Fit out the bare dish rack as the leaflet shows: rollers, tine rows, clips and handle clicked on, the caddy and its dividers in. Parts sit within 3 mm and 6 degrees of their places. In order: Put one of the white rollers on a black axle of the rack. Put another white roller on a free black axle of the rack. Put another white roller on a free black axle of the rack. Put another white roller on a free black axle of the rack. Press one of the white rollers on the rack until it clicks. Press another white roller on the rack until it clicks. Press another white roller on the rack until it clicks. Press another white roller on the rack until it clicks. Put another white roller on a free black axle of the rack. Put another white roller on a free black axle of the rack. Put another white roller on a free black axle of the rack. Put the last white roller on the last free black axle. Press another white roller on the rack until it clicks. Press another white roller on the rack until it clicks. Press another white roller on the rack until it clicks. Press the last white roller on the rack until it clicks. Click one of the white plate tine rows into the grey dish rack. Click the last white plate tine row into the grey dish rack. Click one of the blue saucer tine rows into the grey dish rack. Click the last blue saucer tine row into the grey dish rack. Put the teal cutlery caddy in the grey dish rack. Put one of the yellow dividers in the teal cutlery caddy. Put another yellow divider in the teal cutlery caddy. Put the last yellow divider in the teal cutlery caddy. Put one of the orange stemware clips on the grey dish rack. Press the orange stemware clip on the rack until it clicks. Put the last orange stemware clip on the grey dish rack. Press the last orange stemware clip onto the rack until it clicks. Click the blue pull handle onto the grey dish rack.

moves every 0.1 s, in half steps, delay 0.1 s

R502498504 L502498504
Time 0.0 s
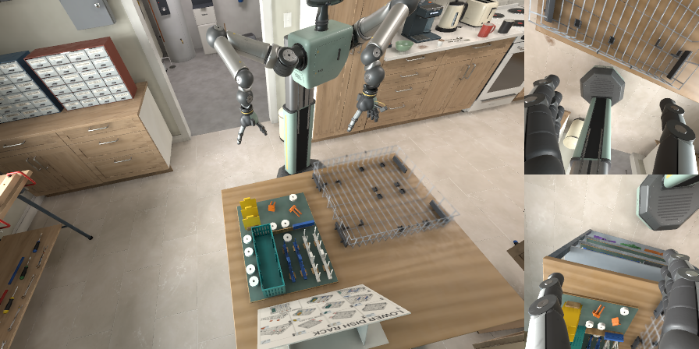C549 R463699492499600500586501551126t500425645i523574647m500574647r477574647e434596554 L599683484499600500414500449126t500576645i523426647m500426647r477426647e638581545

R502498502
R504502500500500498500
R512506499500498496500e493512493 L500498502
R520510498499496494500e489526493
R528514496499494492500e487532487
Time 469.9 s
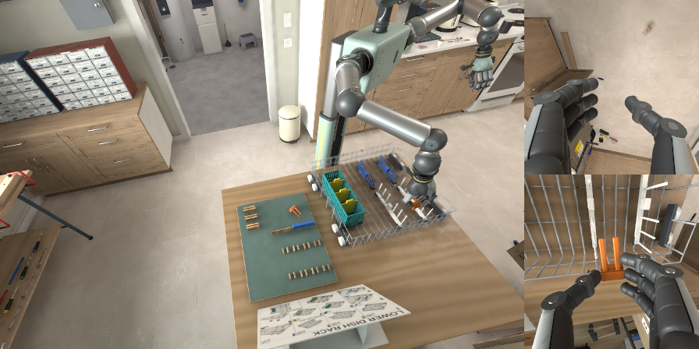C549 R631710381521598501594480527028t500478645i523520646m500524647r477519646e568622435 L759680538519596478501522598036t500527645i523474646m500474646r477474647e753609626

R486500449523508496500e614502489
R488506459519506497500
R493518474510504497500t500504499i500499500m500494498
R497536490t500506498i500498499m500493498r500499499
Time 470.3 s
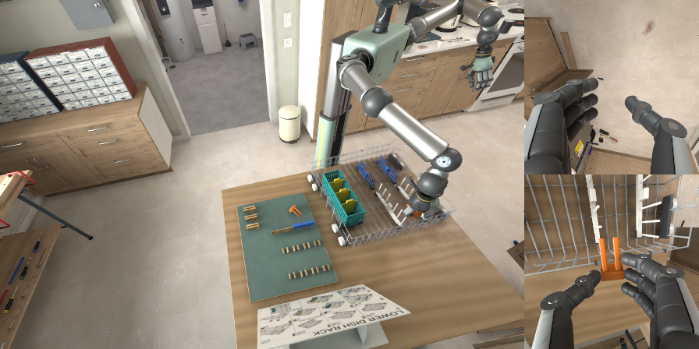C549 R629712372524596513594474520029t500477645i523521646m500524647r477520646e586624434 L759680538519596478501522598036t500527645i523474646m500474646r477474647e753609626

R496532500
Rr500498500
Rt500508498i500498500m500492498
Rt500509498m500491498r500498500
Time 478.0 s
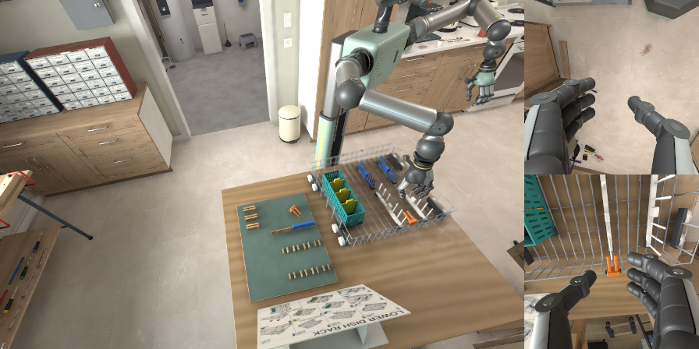C549 R627699394508599490598494521040t500470645i523528646m500528647r477528647e557615440 L752694517503598482482518597043t500531645i523470646m500470646r477470647e757608600

R512442606490502492500e452476524 L474558419499482523500e502522408
R510444605490502492500e463478522 L478548431499484519500e500526425
R510446601493502491500e470478521 L482536448499488514500
R508454587495502491500e483474517 L490518472
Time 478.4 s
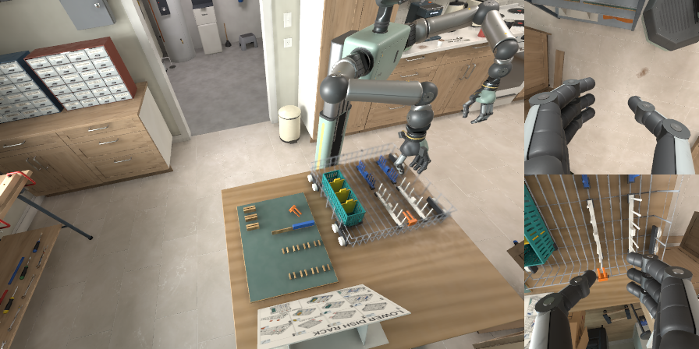C549 R630687416515597481597489520040t500470645i523528646m500528647r477528647e546611445 L746706500490598483468513594044t500531645i523470646m500470646r477470647e757613583

R506464567496502494500
R504480538
R500494515500500500500
hold
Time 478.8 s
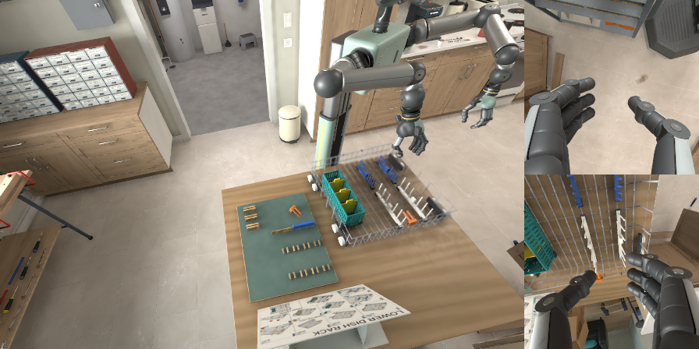C549 R631680427519596478597485519040t500470645i523528646m500528647r477528647e545608447 L746707498488598482467513593044t500531645i523470646m500470646r477470647e757613582

hold
hold
hold
L499496504
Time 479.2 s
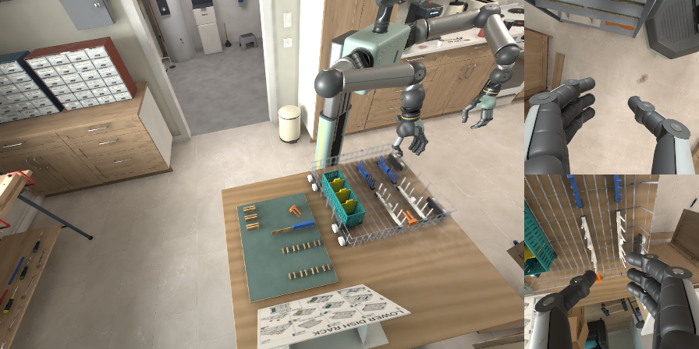C549 R631681427519596478597486519040t500470645i523528646m500528647r477528647e545608447 L746707498488598482467513593044t500531645i523470646m500470646r477470647e757613582

hold
hold
hold
B499499497
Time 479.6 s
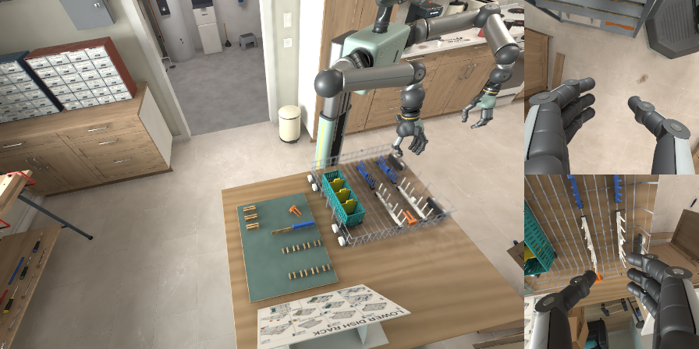C549 R631680427519596478597486520040t500470645i523528646m500528647r477528647e545608447 L746707498488598482467513593044t500531645i523470646m500470646r477470647e757613583

B498495487
B496489472
R494498500 L494496500500500500500 B493484459
B491479447
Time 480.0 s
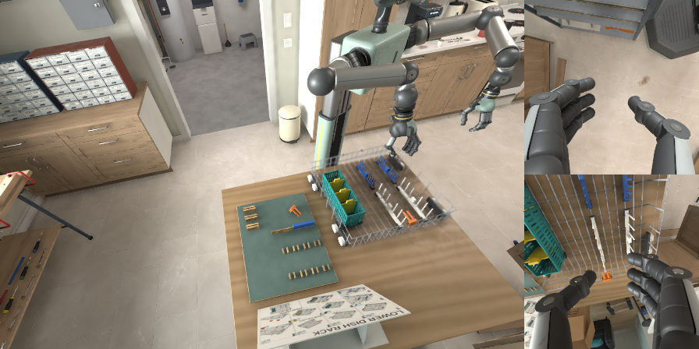C549 R617680426516596477598486512040t500470645i523528646m500528647r477528647e531608452 L736707488486597483474513596044t500531645i523470646m500470646r477470647e754613571

B489475437
B488473430
B487473427
B487473428
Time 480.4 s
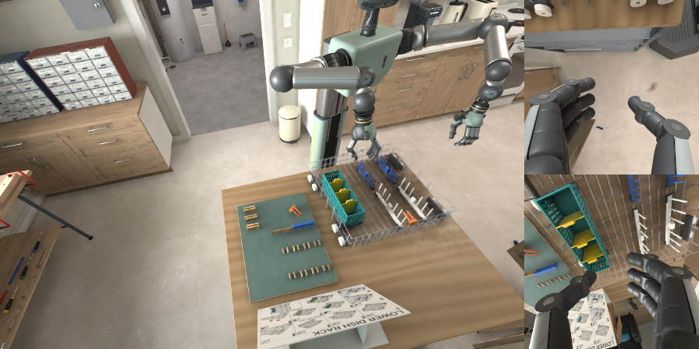C549 R574681425512596474599486492040t500470645i523528646m500528647r477528647e497608469 L704707462483598486494513599044t500531645i523470646m500470646r477470647e739613540

B488474431
B489476437
B491480446
B493484458
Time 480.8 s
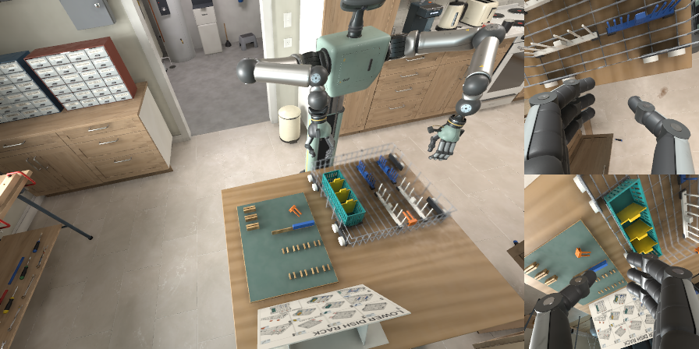C549 R535681434507596472595485473040t500470645i523528646m500528647r477528647e468608491 L669707445481598489513513598044t500531645i523470646m500470646r477470647e719613515

B496489471
B498495485
B500497491
B502493484
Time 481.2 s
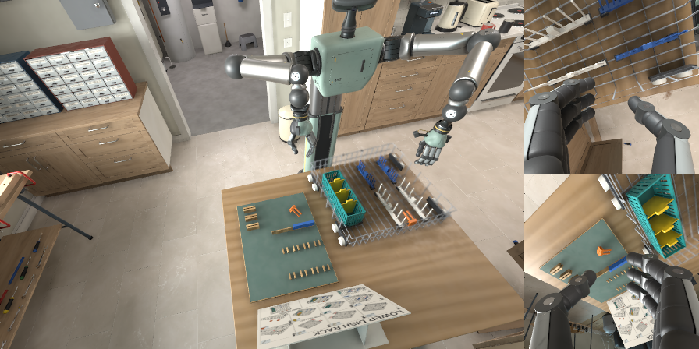C549 R524680438505596472593486468040t500470645i523528646m500528647r477528647e460608498 L659707441480598490519513597044t500531645i523470646m500470646r477470647e712613508

B505487470
B506482456
B507476444
B508472435
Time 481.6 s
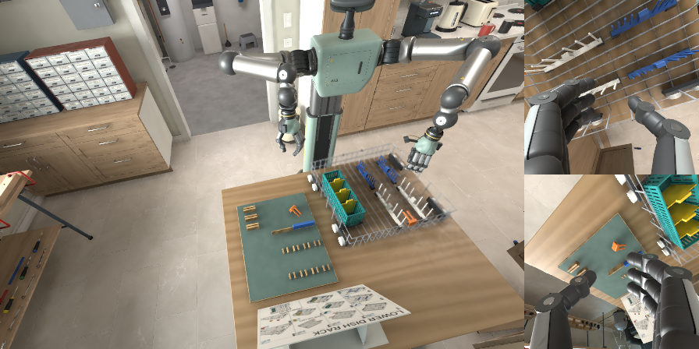C549 R502680443501596471589486456040t500470645i523528646m500528647r477528647e445608512 L636707429479597493531513594044t500531645i523470646m500470646r477470647e696613489

B508470431
B508469428
B508471430
B508472433
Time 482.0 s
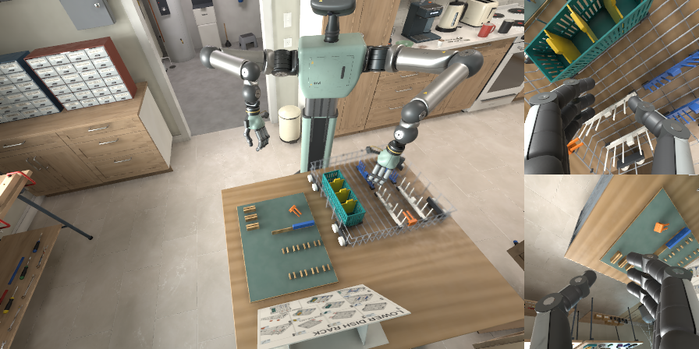C549 R463680459495596472577486438040t500470645i523528646m500528647r477528647e423608538 L591707417478598498550513586044t500531645i523470646m500470646r477470647e664613462

B507476441
B506479451
B504485464
B503491478
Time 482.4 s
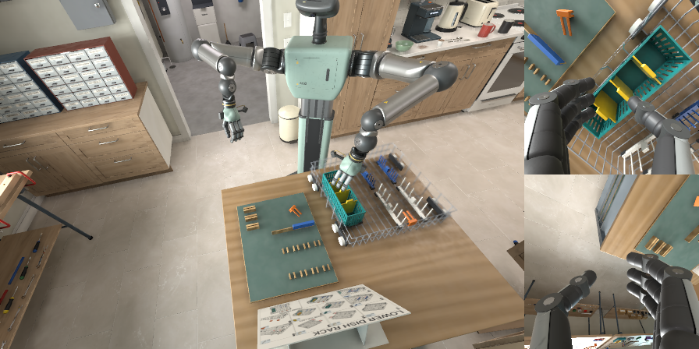C549 R439681475491596473567485427040t500470645i523528646m500528647r477528647e412608559 L559707414479598501562513577044t500531645i523470646m500470646r477470647e638613448

hold
hold
hold
hold
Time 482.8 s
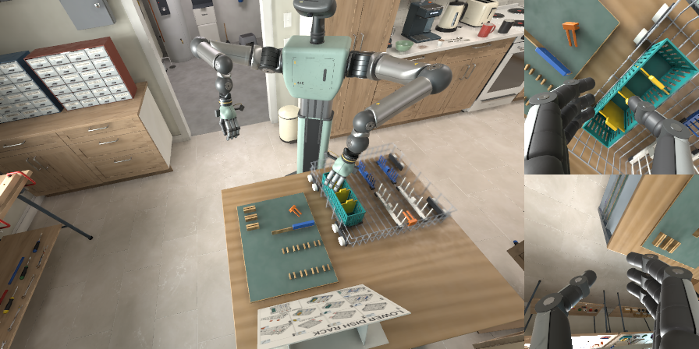C549 R439680476490596473566486426040t500470645i523528646m500528647r477528647e411608560 L558707413478598501563513576044t500531645i523470646m500470646r477470647e636613446

hold
hold
hold
hold
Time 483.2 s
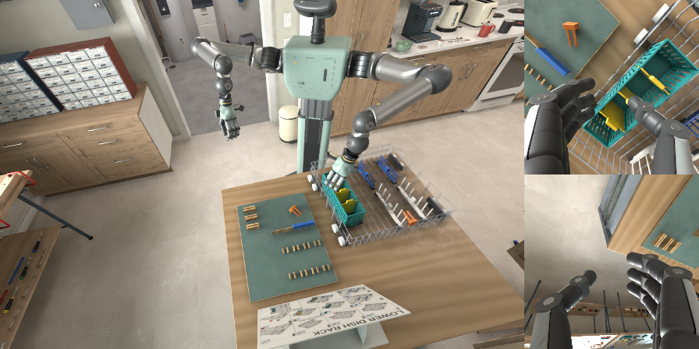C549 R437680476491596473566486426040t500470645i523528646m500528647r477528647e411608560 L557707413478598501563513576044t500531645i523470646m500470646r477470647e636613446

hold
L482514496504500502500
L457530490508502504500
L435544485512502506500
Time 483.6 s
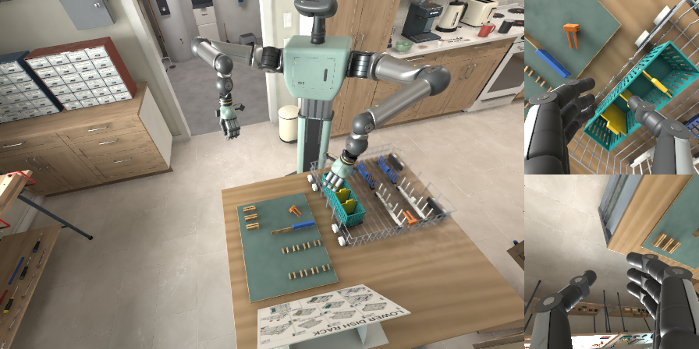C549 R438680476490596473566486426040t500470645i523528646m500528647r477528647e411608560 L553710412477597504564512576044t500531645i523470646m500470646r477470647e631615444

L421554480516502508500
L414560481519504508500
L414558481517504509500
L415558482517504509500
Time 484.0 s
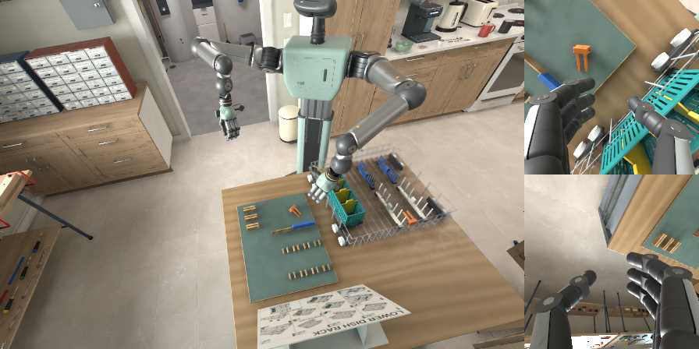C549 R438680476491596473566486426040t500470645i523528646m500528647r477528647e411608560 L534723408472594518565505576044t500531645i523470646m500470646r477470647e611626439

L422556482516502508500e378554503
L434546483512502506500
L449534486509502505500
L474518495
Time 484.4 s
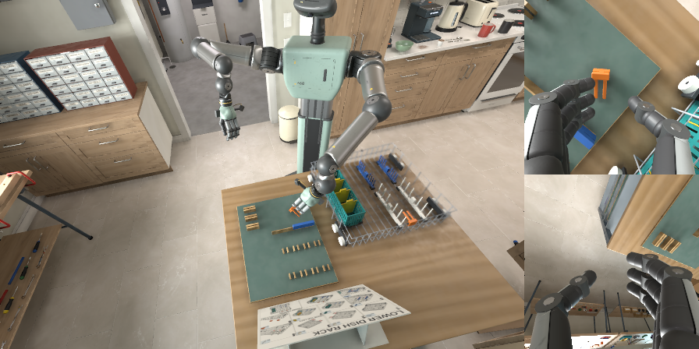C549 R438680476491596473566486426040t500470645i523528646m500528647r477528647e411608560 L520732405469591528567500574044t500531645i523470646m500470646r477470647e592634440

L494504499
L506496501498498501500
hold
L504498502
